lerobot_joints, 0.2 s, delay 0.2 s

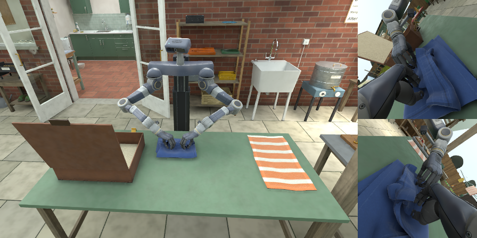R joints 49 65 -98 90 98 -41 -61, 493 -63 836, 23 18 -96, 9 98 20, 18, tips 15 31 124, 21 63 125, 4 63 125, -13 64 122, -28 66 109. L joints 49 63 -97 91 92 -42 -56, 487 53 836, 23 -17 -96, -11 97 -20, 17, tips 15 -31 124, 21 -63 126, 4 -63 125, -12 -63 122, -27 -64 109. Torso joints 549. Base. Camera 1591 71 1744, -85 -5 -52, -5 100 -2
{"right_j1.pos": 49.5, "right_j2.pos": 65.2, "right_j3.pos": -98.2, "right_j4.pos": 89.6, "right_j5.pos": 98.4, "right_j6.pos": -41.0, "right_j7.pos": -61.4, "right_grip.pos": 18, "right_thumb_x.pos": 15.1, "right_thumb_y.pos": 30.6, "right_thumb_z.pos": 124.2, "right_index_x.pos": 21.1, "right_index_y.pos": 63.3, "right_index_z.pos": 125.2, "right_middle_x.pos": 4.1, "right_middle_y.pos": 63.3, "right_middle_z.pos": 125.2, "right_ring_x.pos": -12.6, "right_ring_y.pos": 64.1, "right_ring_z.pos": 121.6, "right_little_x.pos": -27.8, "right_little_y.pos": 66.1, "right_little_z.pos": 109.3, "left_j1.pos": 49.0, "left_j2.pos": 63.1, "left_j3.pos": -96.7, "left_j4.pos": 91.3, "left_j5.pos": 92.4, "left_j6.pos": -41.9, "left_j7.pos": -55.7, "left_grip.pos": 18, "left_thumb_x.pos": 15.0, "left_thumb_y.pos": -30.7, "left_thumb_z.pos": 124.4, "left_index_x.pos": 21.2, "left_index_y.pos": -62.7, "left_index_z.pos": 125.7, "left_middle_x.pos": 4.2, "left_middle_y.pos": -63.0, "left_middle_z.pos": 125.4, "left_ring_x.pos": -12.3, "left_ring_y.pos": -62.6, "left_ring_z.pos": 121.8, "left_little_x.pos": -27.5, "left_little_y.pos": -63.6, "left_little_z.pos": 109.1, "t1.pos": 549.2, "forward.pos": 0.0, "left.pos": 0.0, "turn_left.pos": 0.0}

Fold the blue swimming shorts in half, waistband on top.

{"right_j1.pos": 53.6, "right_j2.pos": 66.3, "right_j3.pos": -102.4, "right_j4.pos": 96.7, "right_j5.pos": 95.2, "right_j6.pos": -38.2, "right_j7.pos": -57.0, "right_grip.pos": 19, "right_thumb_x.pos": 15.2, "right_thumb_y.pos": 30.3, "right_thumb_z.pos": 124.2, "right_index_x.pos": 21.1, "right_index_y.pos": 63.4, "right_index_z.pos": 125.2, "right_middle_x.pos": 3.9, "right_middle_y.pos": 63.5, "right_middle_z.pos": 124.7, "right_ring_x.pos": -12.6, "right_ring_y.pos": 64.1, "right_ring_z.pos": 121.6, "right_little_x.pos": -27.7, "right_little_y.pos": 66.1, "right_little_z.pos": 109.3, "left_j1.pos": 53.3, "left_j2.pos": 63.6, "left_j3.pos": -100.5, "left_j4.pos": 98.1, "left_j5.pos": 88.9, "left_j6.pos": -40.1, "left_j7.pos": -51.3, "left_grip.pos": 18, "left_thumb_x.pos": 15.2, "left_thumb_y.pos": -30.3, "left_thumb_z.pos": 124.4, "left_index_x.pos": 21.2, "left_index_y.pos": -63.0, "left_index_z.pos": 125.8, "left_middle_x.pos": 4.2, "left_middle_y.pos": -62.7, "left_middle_z.pos": 125.4, "left_ring_x.pos": -12.3, "left_ring_y.pos": -62.7, "left_ring_z.pos": 121.8, "left_little_x.pos": -27.4, "left_little_y.pos": -66.3, "left_little_z.pos": 109.1, "t1.pos": 549.7, "forward.pos": 0.1, "left.pos": 0.0, "turn_left.pos": 0.0}
